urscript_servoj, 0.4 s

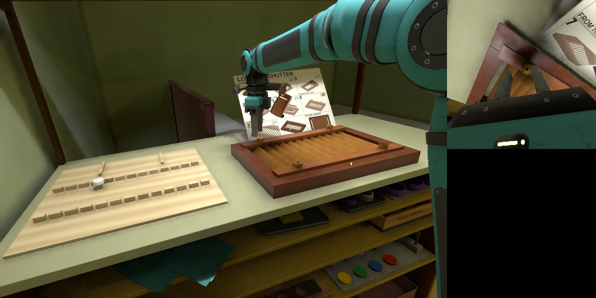R joints -15 11 87 0 82 134, 744 185 96, 0 0 -100, 88 -48 0, 40. Base. Camera -43 322 346, 93 -2 -37, -4 -100 -7
servoj([-0.2634, 0.1861, 1.5268, 0.0031, 1.4247, 2.3309])
rq_move(162)
set_base([0.000, 0.000, 0.0000])

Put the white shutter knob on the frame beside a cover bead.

servoj([-0.3535, 0.1529, 1.5687, 0.0011, 1.4186, 2.0487])
set_base([0.000, 0.000, 0.0002])
